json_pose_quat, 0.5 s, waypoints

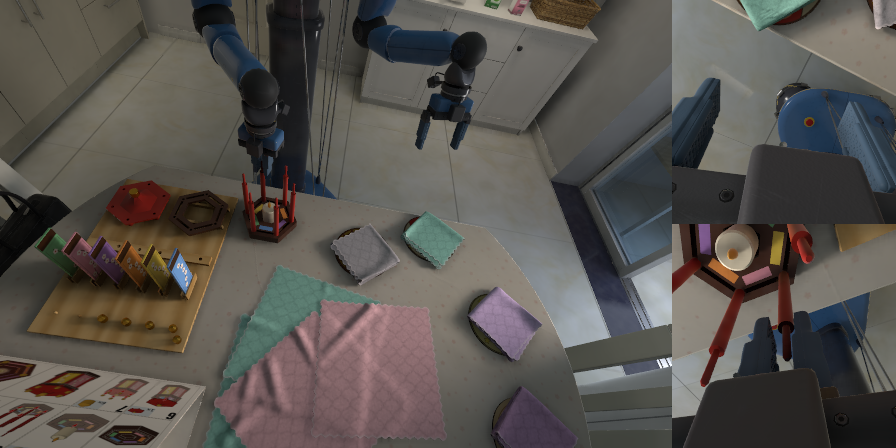R 366 -120 158, 0 0 -100, -46 -89 1, 17. L 364 340 243, 26 0 -97, 0 -100 0, 94. Base. Camera 965 -120 768, -55 22 -81, 16 98 15
{"right": {"position": [0.366, -0.120, 0.158], "rotation": [0.002, 0.972, -0.235, -0.001], "gripper": 0.017}, "left": {"position": [0.364, 0.340, 0.243], "rotation": [0.001, -0.991, 0.002, -0.131], "gripper": 0.094}, "base": [0.000, 0.000, 0.000]}

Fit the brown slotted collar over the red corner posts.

{"right": {"position": [0.366, -0.122, 0.209], "rotation": [-0.011, 0.972, -0.235, 0.016]}, "left": {"position": [0.365, 0.340, 0.243]}}
